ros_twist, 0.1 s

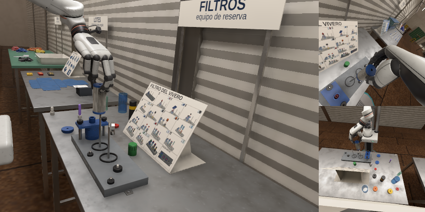R 482 -66 301, 1 0 -100, 34 -94 1, 39, tips 22 37 176, 34 98 178, 9 96 177, -14 60 79, -31 59 72. Base. Camera 196 -915 507, 53 79 -29, 84 -53 9

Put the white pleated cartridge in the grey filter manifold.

twist: {linear: {x: 0.012, y: 0.016, z: -0.001}, angular: {x: 0.00, y: 0.00, z: 0.00}}
gripper: {position: 0.024}
thumb: {thumb_x: 0.000, thumb_y: 0.000, thumb_z: 0.000}
index: {index_x: 0.000, index_y: 0.000, index_z: 0.000}
middle: {middle_x: 0.000, middle_y: 0.000, middle_z: 0.000}
ring: {ring_x: 0.000, ring_y: 0.000, ring_z: 0.000}
little: {little_x: 0.000, little_y: 0.000, little_z: 0.000}
cmd_vel: {linear: {x: 0.000, y: 0.000}, angular: {z: 0.00}}
